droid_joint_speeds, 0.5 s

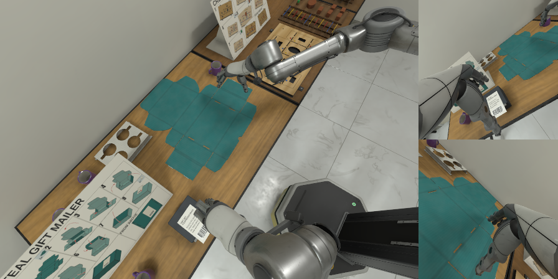R joints 65 36 -76 78 45 -50 55, 796 -109 846, 1 0 -100, 97 25 0, 104, tips 9 -10 133, 25 113 135, 7 112 135, -11 113 132. L joints 17 44 2 138 41 -107 35, 525 367 998, 0 0 -100, -100 0 0, 104, tips 9 10 133, 25 -112 135, 7 -113 135, -11 -113 131. Torso joints 719. Base. Camera 528 393 1548, 27 -31 -91, -81 -58 -4

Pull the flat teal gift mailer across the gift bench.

[-0.01, -0.02, -0.01, -0.10, 0.03, 0.03, -0.03, 0.00, 0.000, 0.000, 0.000, 0.000, 0.000, 0.000, 0.000, 0.000, 0.000, 0.000, 0.000, 0.000, 0.13, 0.01, -0.34, -0.32, -0.16, 0.27, 0.06, 0.00, 0.000, 0.000, 0.000, 0.000, 0.000, 0.000, 0.000, 0.000, 0.000, 0.000, 0.000, 0.000, 0.001, 0.000, 0.000, 0.000]
